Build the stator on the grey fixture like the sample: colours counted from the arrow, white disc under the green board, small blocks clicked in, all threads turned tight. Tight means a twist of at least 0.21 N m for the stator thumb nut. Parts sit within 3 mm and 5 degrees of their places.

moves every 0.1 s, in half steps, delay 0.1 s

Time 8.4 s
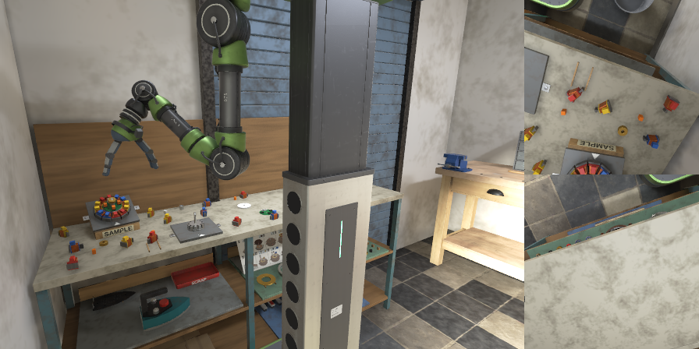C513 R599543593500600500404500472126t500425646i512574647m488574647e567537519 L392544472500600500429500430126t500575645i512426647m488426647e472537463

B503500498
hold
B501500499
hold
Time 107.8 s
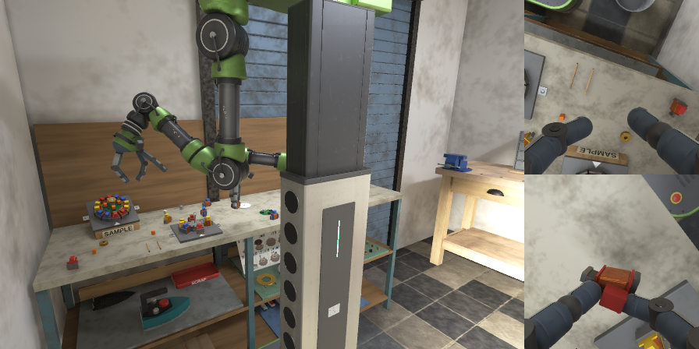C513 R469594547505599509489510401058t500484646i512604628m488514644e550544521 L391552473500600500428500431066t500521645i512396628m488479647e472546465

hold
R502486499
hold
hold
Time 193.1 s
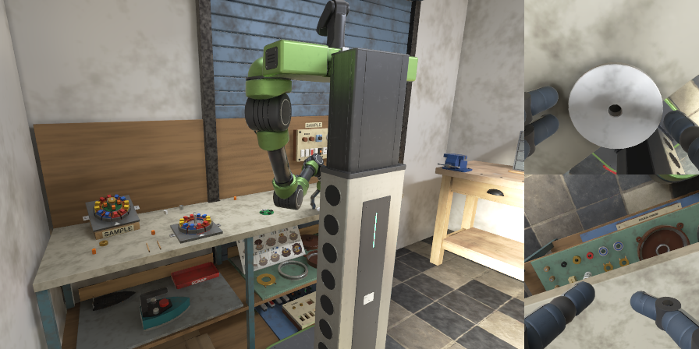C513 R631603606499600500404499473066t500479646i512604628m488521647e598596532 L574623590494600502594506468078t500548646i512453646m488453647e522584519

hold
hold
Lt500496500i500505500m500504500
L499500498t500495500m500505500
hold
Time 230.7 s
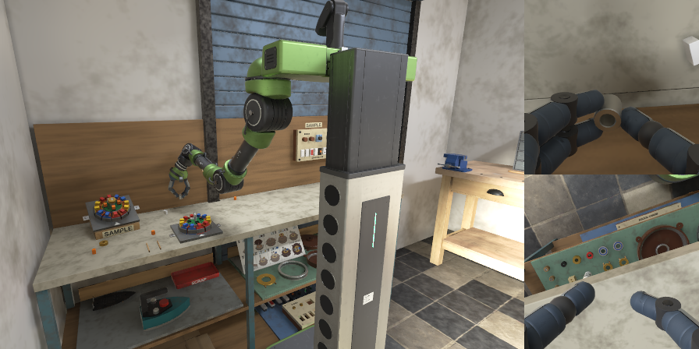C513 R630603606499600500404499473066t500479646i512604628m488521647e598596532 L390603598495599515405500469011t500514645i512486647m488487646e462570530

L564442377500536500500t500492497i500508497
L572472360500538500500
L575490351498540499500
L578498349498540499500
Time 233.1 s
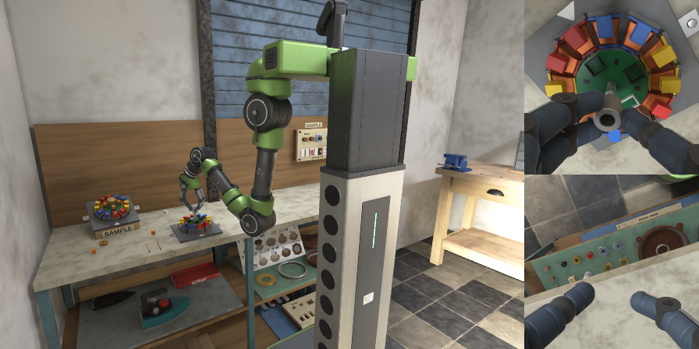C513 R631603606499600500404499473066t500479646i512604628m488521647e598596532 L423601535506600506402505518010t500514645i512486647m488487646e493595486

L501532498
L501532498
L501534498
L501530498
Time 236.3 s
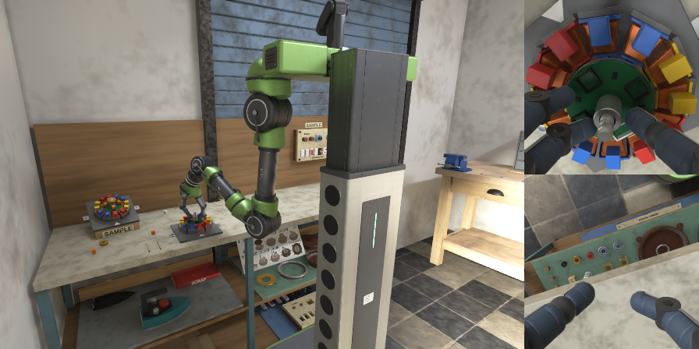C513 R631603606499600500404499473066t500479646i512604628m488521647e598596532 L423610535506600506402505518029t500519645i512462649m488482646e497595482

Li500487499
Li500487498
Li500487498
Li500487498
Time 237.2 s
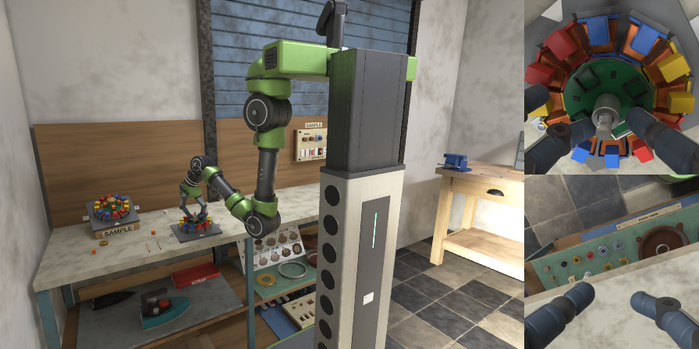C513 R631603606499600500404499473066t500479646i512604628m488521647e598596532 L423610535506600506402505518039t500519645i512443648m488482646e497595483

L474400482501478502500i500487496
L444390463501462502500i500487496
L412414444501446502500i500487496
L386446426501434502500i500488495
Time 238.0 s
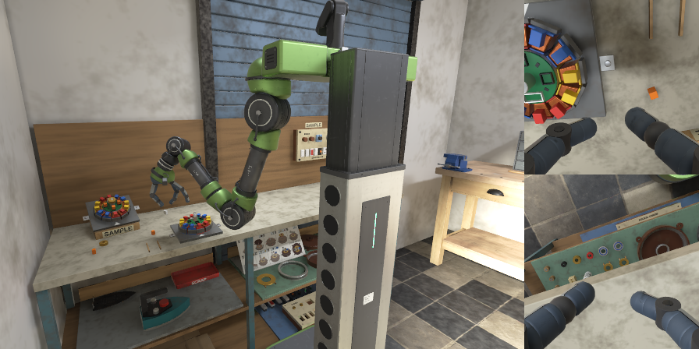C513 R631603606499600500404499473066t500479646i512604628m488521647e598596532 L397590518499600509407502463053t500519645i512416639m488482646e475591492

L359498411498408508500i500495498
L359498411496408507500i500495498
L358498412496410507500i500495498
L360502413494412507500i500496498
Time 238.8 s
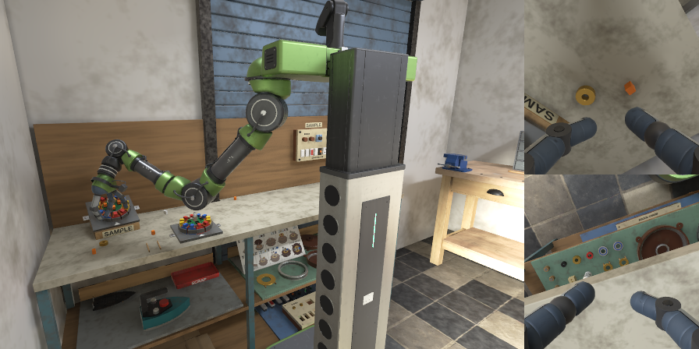C513 R630603606499600500404499473066t500479646i512604628m488521647e598596532 L351593490488599498480496402058t500519645i512405634m488482646e441572492

L461614475497460503500i500498499
L484606489497476503500i500497498
L497570497
L502538501
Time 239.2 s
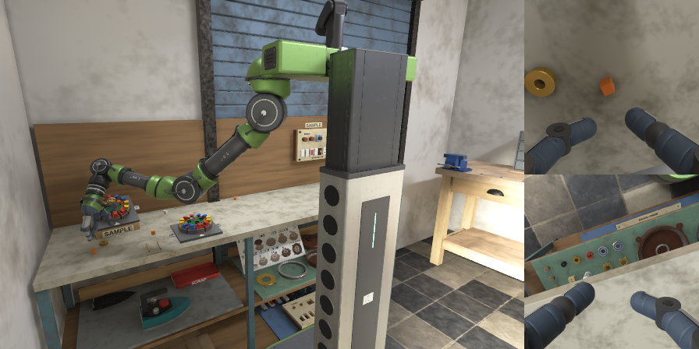C513 R630602606499600500404500473066t500479646i512604628m488521647e598596532 L343610486488599494503494400060t500519645i512402632m488482646e434565491

Li500497498
hold
Li500497498
Li500497498
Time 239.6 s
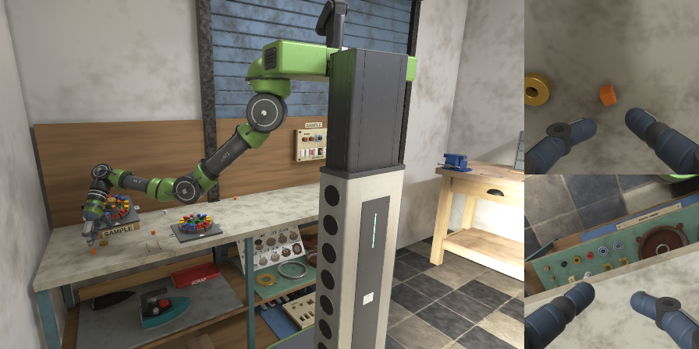C513 R630602606499600500404500473066t500479646i512604628m488521647e598596532 L343613486487599493504494400061t500519645i512398630m488482646e434566491

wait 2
L504496499
Li500500499
hold
Li500498498
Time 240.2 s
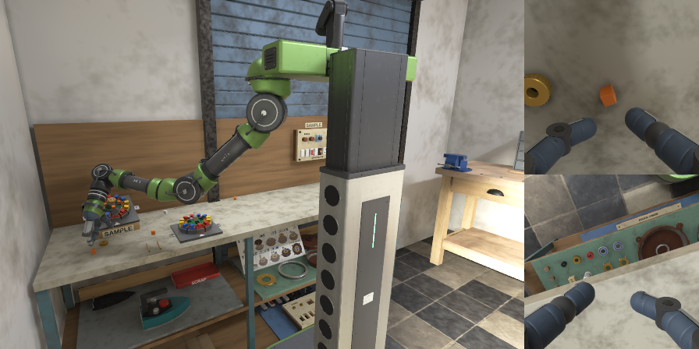C513 R630602606499600500404500473066t500479646i512604628m488521647e598596532 L343613486487599493504494400062t500519645i512397628m488482646e434566491

Li500496496
Li500496496
hold
L502508501
L501528502
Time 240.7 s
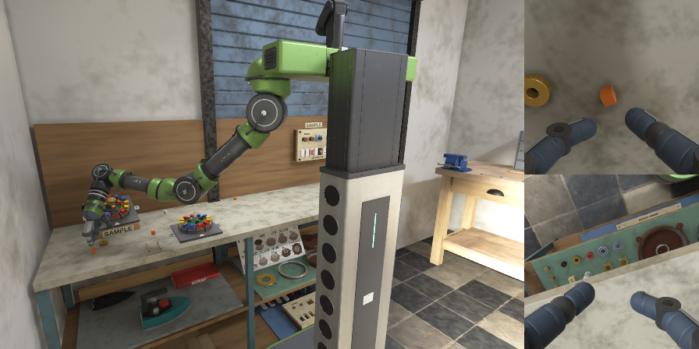C513 R630602606499600500404500473066t500479646i512604628m488521647e598596532 L343613486487599493504494400062t500519645i512397628m488482646e435566491

L501544502
L499550502
L500540500
L502524501
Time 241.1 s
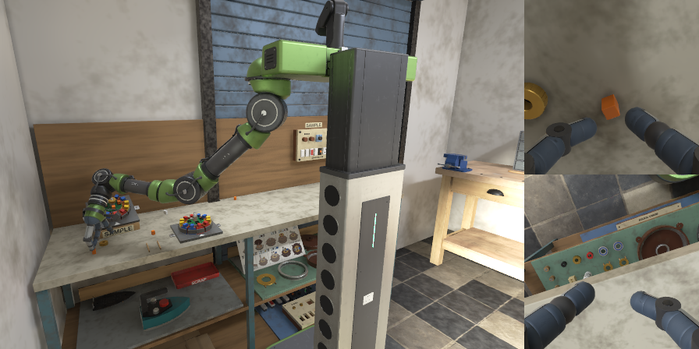C513 R630602606499600500404500473066t500479646i512604628m488521647e598596532 L343619486488599493504493400062t500519645i512397629m488482646e434566491

hold
hold
L502498499
hold
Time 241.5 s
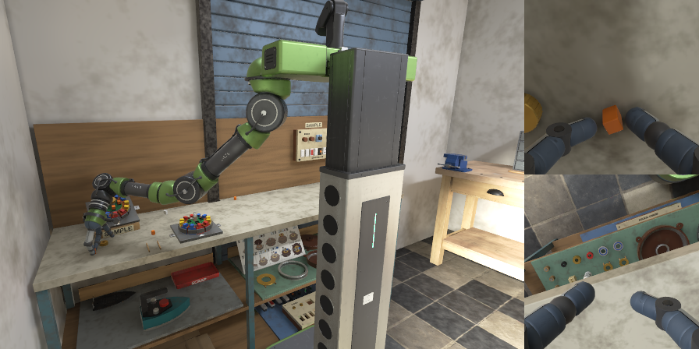C513 R630602606499600500404500473066t500479646i512604628m488521647e598596532 L343622486487599493504494400062t500519645i512397629m488482646e434566491

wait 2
Lt500495501m500507498
hold
Lt500495500m500507497
Lt500497499m500507497
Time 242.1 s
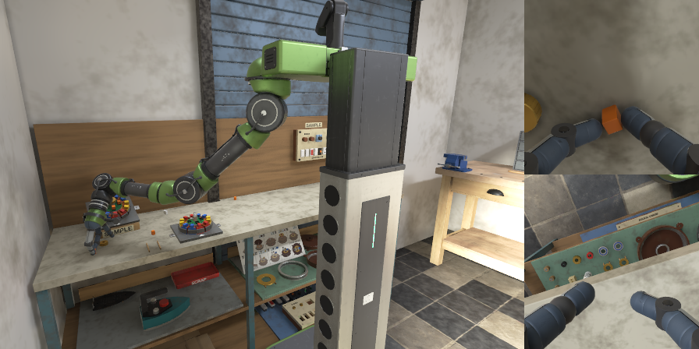C513 R630602606499600500404500473066t500479646i512604628m488521647e598596532 L343622486487599493504494400056t500515646i512397629m488487645e434566491

Lm500507497
Lt500497499m500507497
Lt500496499m500507497
Lt500494499m500507497
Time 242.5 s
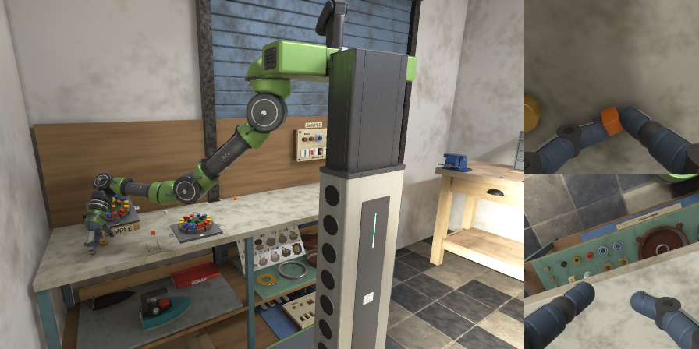C513 R630602606499600500404500473066t500479646i512604628m488521647e598596532 L343622486487599493504494400053t500514646i512397629m488491643e434566491

Lt500493499
hold
Lt500493498
hold
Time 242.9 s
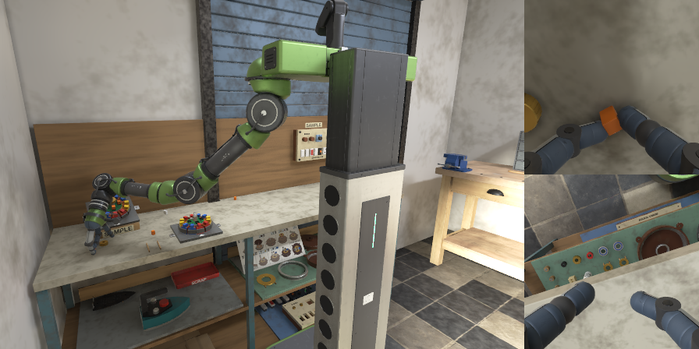C513 R630602606499600500404500473066t500479646i512604628m488521647e598596532 L343622486487599493504494400052t500513646i512397629m488491643e434566491

hold
L502462499
L504426501500504500500
L512384503500518500500
L526368509500532500500
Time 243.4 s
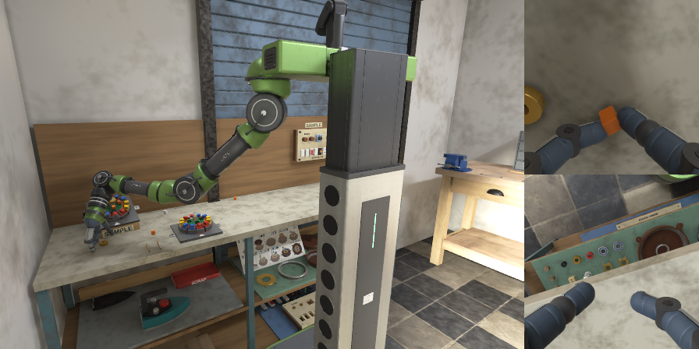C513 R630602606500600500404500473066t500479646i512604628m488521647e598596532 L343618486487599493503494400052t500512646i512397629m488491643e435566491

L561378526500548500500
L598406544500558500500
L627444559500566500500
L642472565500572500500
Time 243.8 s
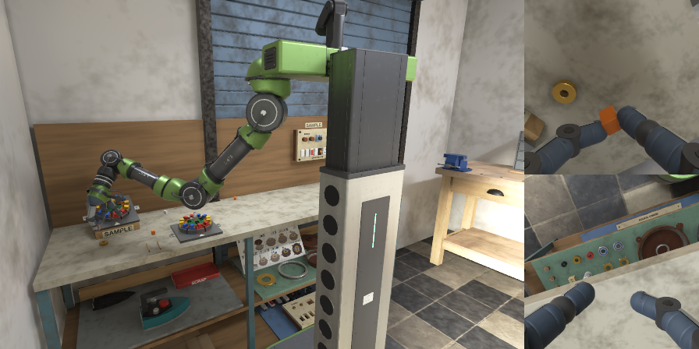C513 R630602606500600500404500473066t500479646i512604628m488521647e598596532 L350599490486599497481494402052t500512646i512397629m488491643e442573492

L649490567498578499500
L651496567498582499500
L651500567499584498500
L651500569501584498500
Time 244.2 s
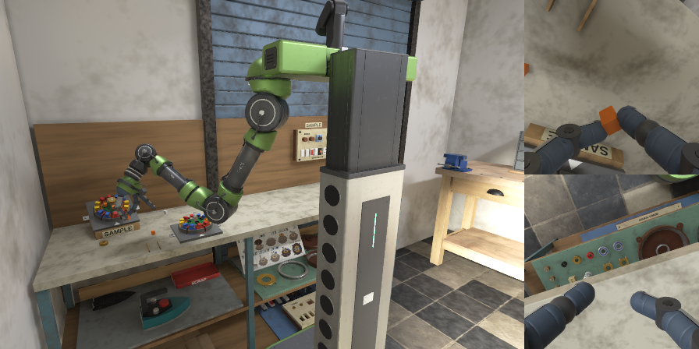C513 R630603606500600500404500473066t500479646i512604628m488521647e598596532 L373595501485599502442493419052t500512646i512397629m488491643e462586491

L651500569501584498500
L651500569500580500500
L651502569500576500500
L648506571501570498500
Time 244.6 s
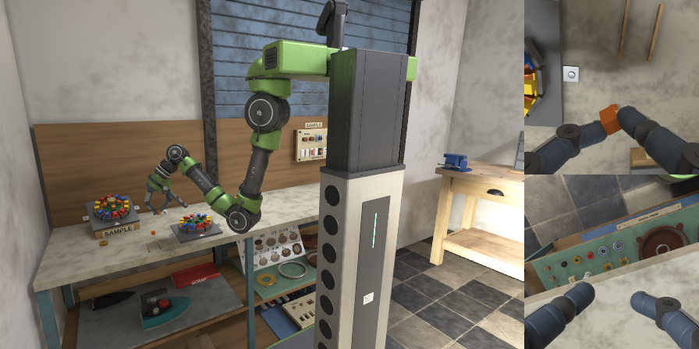C513 R631603606500600500404500473066t500479646i512604628m488521647e598596532 L398595513488599508412493454052t500512646i512397629m488491643e483593488

L641522567501560498500
L626542560501550498500
L592564542502534499500
L554576523
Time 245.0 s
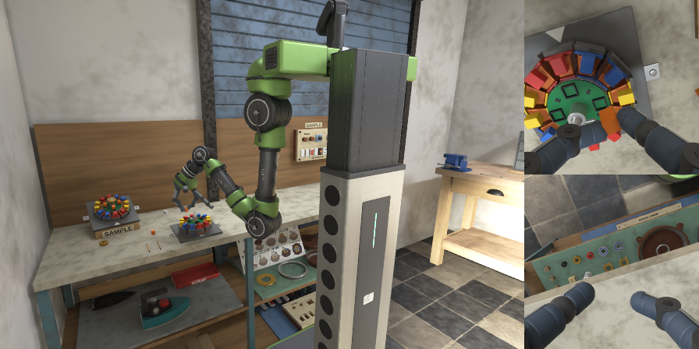C513 R631603606499600500404499473066t500479646i512604628m488521647e598596532 L421598524491599511401492487052t500512646i512397628m488491643e500596480

L524560509
hold
hold
hold
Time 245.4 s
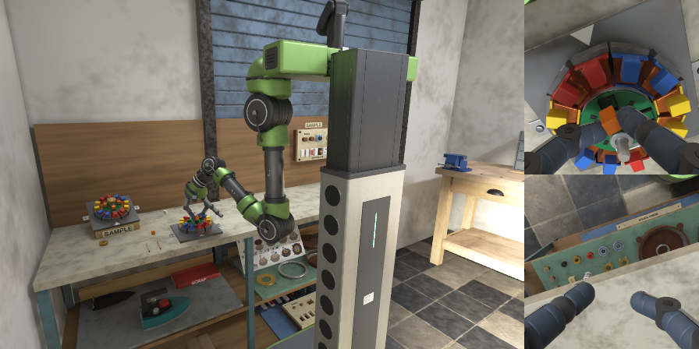C513 R631603606499600500404499473066t500479646i512604628m488521647e598596532 L428608527493599512400493495052t500512646i512397628m488491643e508595474

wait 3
L501500498
L499500498
hold
L499500498
hold
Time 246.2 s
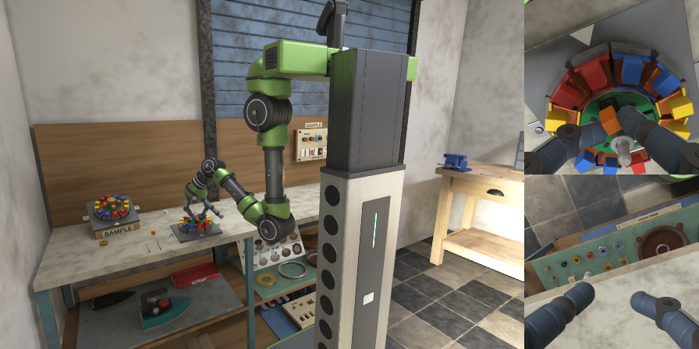C513 R631603606499600500404499473066t500479646i512604628m488521647e598596532 L428608527493599513400493495052t500512646i512396628m488491643e508595474

hold
L502502501490510512500
L503504503481516524500
L505506504481516522500
L504506501
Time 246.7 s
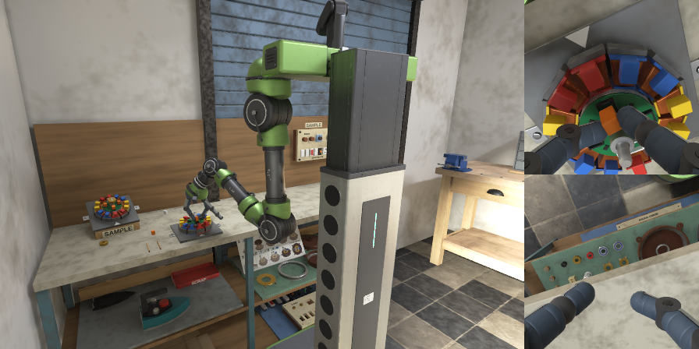C513 R631603606499600500404499473066t500479646i512604628m488521647e598596532 L427609527488599509401488499052t500512646i512396628m488491643e510595472

L502506499
L501506498
L501506498
L501506498
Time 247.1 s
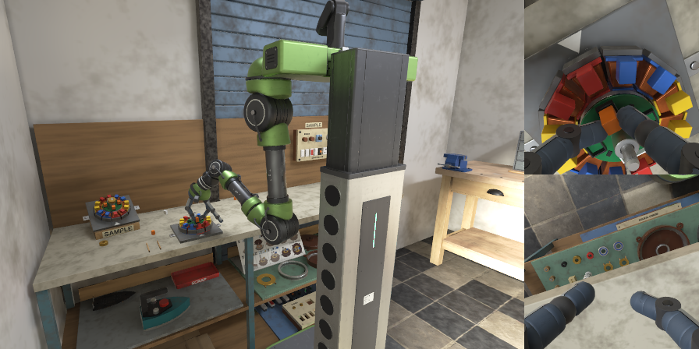C513 R631603606499600500404499473066t500479646i512604628m488521647e598596532 L428610527483598504402482504052t500512646i512396628m488491643e511595470

hold
L501502498
hold
hold
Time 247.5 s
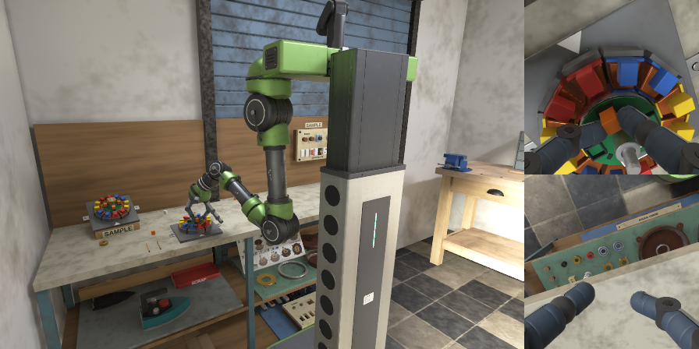C513 R631603606499600500404499473066t500479646i512604628m488521647e598596532 L428611527483598504402482504052t500512646i512396628m488491643e511595470

Lt500503499m500497500
hold
Lt500503499
Lt500503499m500497500
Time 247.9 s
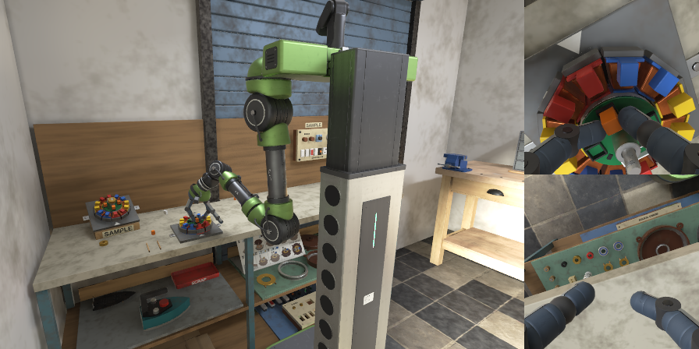C513 R631603606499600500404499473066t500479646i512604628m488521647e598596532 L428611527483598504402483504055t500514646i512396628m488489643e511595470

Lt500506500m500497499
Lt500505501m500494502
Lt500503501m500496502
Lm500499501
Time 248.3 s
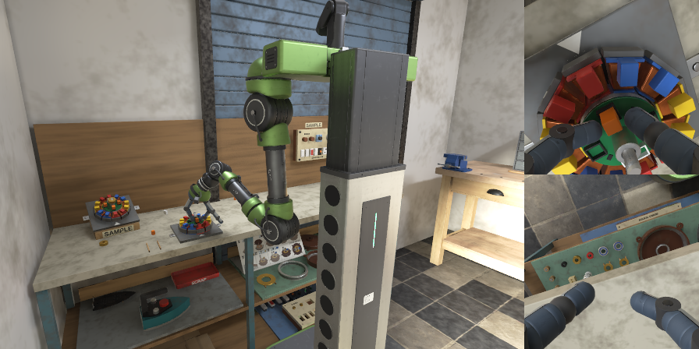C513 R631603606499600500404499473066t500479646i512604628m488521647e598596532 L428611527483598504402483504061t500519645i512396628m488486643e511595470

Lt500499500i500498498m500500502
Lm500500501
hold
Li500498498m500499501
Li500498498
Li500498498
L501490498500498500500i500500499
L501474498500492500500
L507466504499482498500
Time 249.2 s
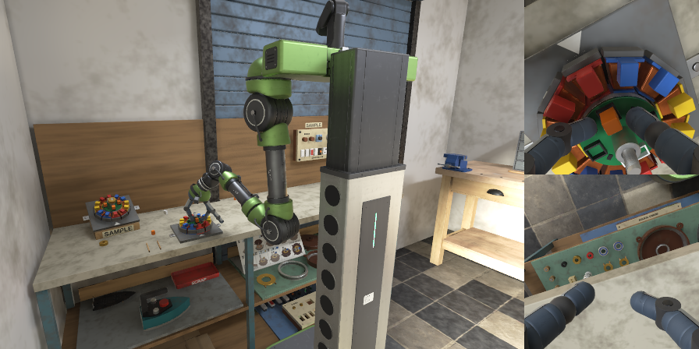C513 R631603606499600500404499473066t500479646i512604628m488521647e598596532 L428611527483598504402483504064t500519646i512394626m488482647e511595470

L521470512495470495500i500497497
L529482514496466493500i500496496
L528494512496470493500i500496496
L519502507497478495500i500497497
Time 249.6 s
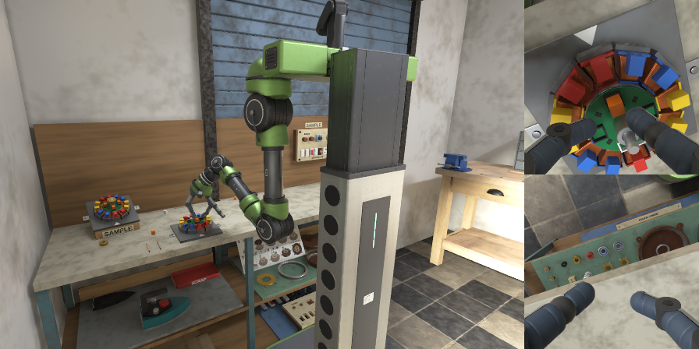C513 R631603606499600500404499473066t500479646i512604628m488521647e598596532 L430606529484599500402485491063t500519646i512397629m488482647e506595474

L510508503
L504514499
L501518498
L501524498
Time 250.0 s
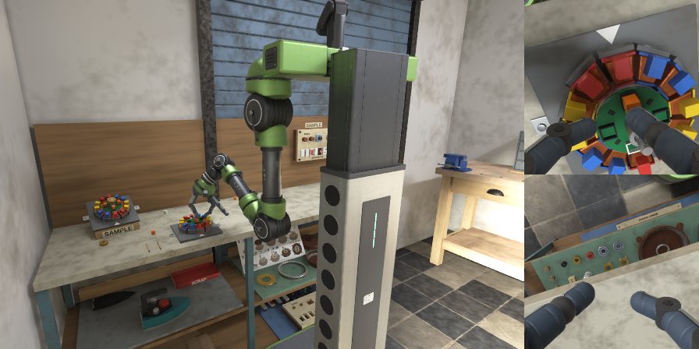C513 R631603606499600500404499473066t500479646i512604628m488521647e598596532 L432607530487599498403486482063t500519646i512396628m488482647e505595475

L501530498
L502538499
L501542498
L501544498t500500501
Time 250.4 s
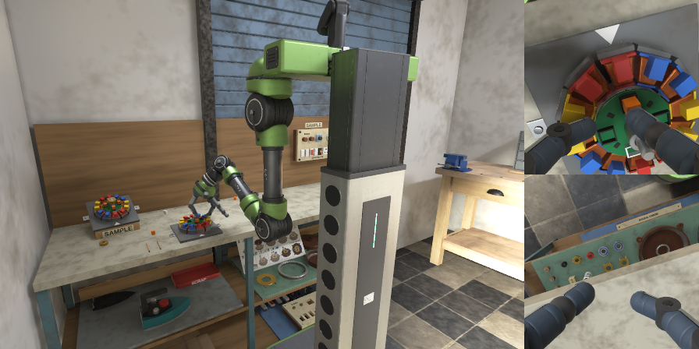C513 R631603606499600500404499473066t500479646i512604628m488521647e598595532 L432608530484599498403484482063t500519645i512396628m488482647e505595474

Lt500500501
R494498500 L501534498
L501518498
L501502498
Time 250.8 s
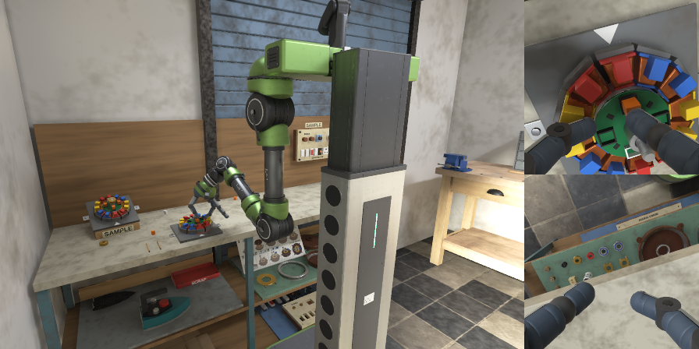C513 R631603606499600500404499473066t500479646i512604628m488521647e598595532 L432609530482598498403482481063t500519643i512396628m488482647e506595474

L501486498t500500501
L501480498
hold
L501486498
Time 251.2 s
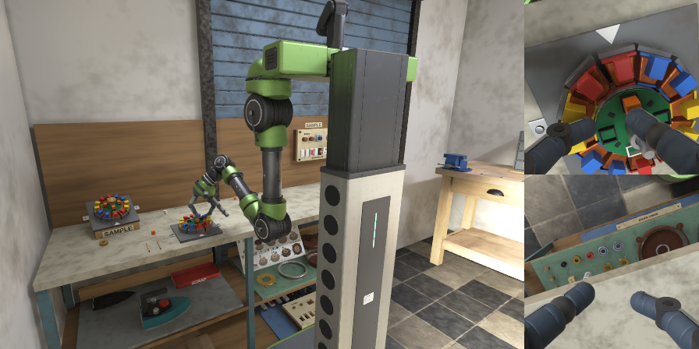C513 R630603606499600500404499473066t500479646i512604628m488521647e598596532 L432607530486599497403486482063t500519644i512396628m488482647e505596475

hold
hold
hold
L501474498
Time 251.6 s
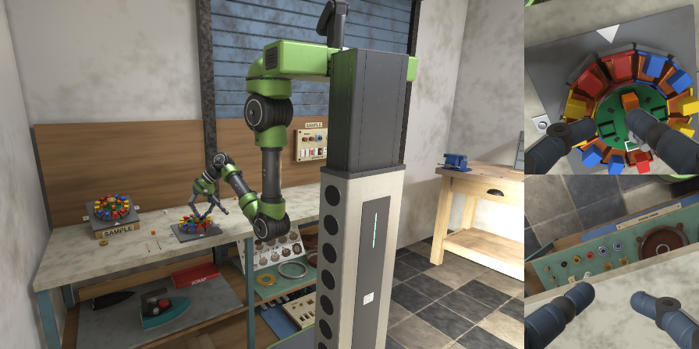C513 R631603606499600500404499473066t500479646i512604628m488521647e598596532 L432606530487599498403486482063t500519644i512396628m488482647e504596476

L501450498
L501432498
L502434499
L502454499
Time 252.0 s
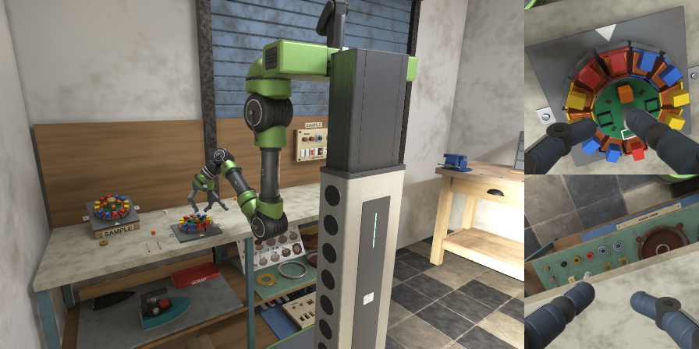C513 R631603606499600500404499473066t500479646i512604628m488521647e598596532 L432600530487599498403486482063t500519644i512396628m488482647e502596479

hold
L501492496
hold
hold
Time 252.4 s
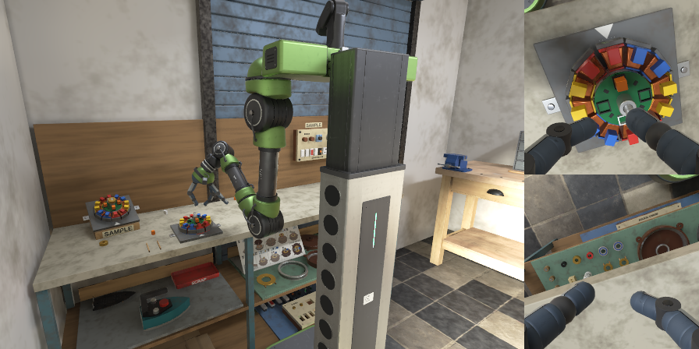C513 R630603606499600500404499473066t500479646i512604628m488521647e598596532 L433594530487599498403486482063t500519644i512396628m488482647e499595482

hold
B500496500
B499484499
B499469499
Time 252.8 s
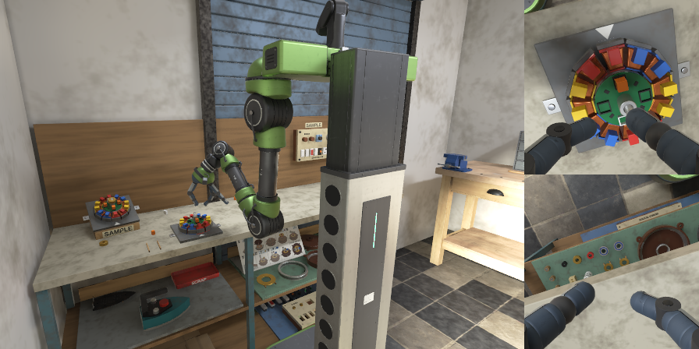C513 R631602606500600500404500473066t500479646i512604628m488521647e598596532 L433594530487599498403487482063t500519644i512396628m488482647e500595482

L510494503 B499461499
B499465499
B499478499
hold
